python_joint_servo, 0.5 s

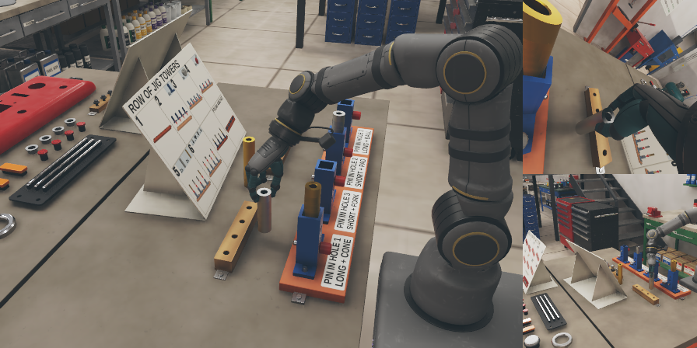R joints -5 3 -34 117 46 58 -98, 418 -73 997, 0 0 -100, 71 71 0, 13, tips 14 21 104, 12 55 105, 6 37 53. Torso joints 531. Base. Camera 220 636 1521, 23 -81 -54, -96 -27 0
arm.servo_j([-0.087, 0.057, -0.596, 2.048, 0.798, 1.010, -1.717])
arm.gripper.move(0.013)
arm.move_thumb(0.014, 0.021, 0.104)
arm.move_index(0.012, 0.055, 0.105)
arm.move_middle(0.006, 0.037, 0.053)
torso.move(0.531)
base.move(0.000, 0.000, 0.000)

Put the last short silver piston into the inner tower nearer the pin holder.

arm.servo_j([-0.068, 0.024, -0.613, 2.013, 0.746, 1.089, -1.708])
arm.gripper.move(0.000)
arm.move_thumb(0.015, 0.043, 0.097)
arm.move_index(0.016, 0.033, 0.097)
